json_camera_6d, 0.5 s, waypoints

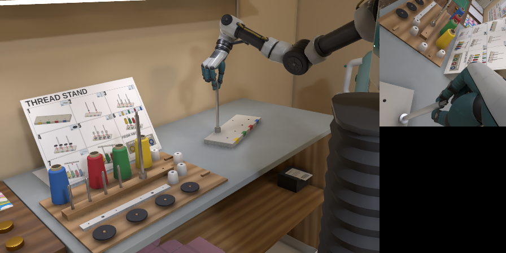R 102 -158 1338, 5 94 34, -73 26 -63, 2, tips 14 33 125, 16 56 127, 6 44 74, -10 40 66, -21 39 59. Base. Camera 523, -5 -94 -34
{"arm": {"position": [0.102, -0.158, 1.338], "rotation": [0.679, 0.216, -0.701, -0.732, 0.261, -0.629], "gripper": 0.002, "thumb": [0.014, 0.033, 0.125], "index": [0.016, 0.056, 0.127], "middle": [0.006, 0.044, 0.074], "ring": [-0.010, 0.040, 0.066], "little": [-0.021, 0.039, 0.059]}, "base": [0.000, 0.000, 0.000]}

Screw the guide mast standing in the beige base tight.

{"arm": {"position": [0.104, -0.158, 1.338], "rotation": [-0.122, 0.343, -0.931, -0.991, 0.004, 0.131], "gripper": 0.000, "thumb": [0.017, 0.051, 0.119], "index": [0.019, 0.040, 0.120], "middle": [0.007, 0.044, 0.068], "ring": [-0.010, 0.040, 0.060], "little": [-0.021, 0.039, 0.054]}, "base": [0.000, 0.000, 0.000]}
